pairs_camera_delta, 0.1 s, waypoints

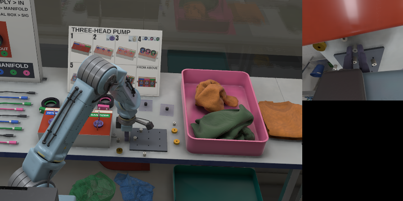R -98 149 1698, -5 79 61, 1 -61 79, 11. Camera 1177, 5 -79 -61

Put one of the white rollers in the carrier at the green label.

position x=+1 y=-12 z=-9 grip=-11
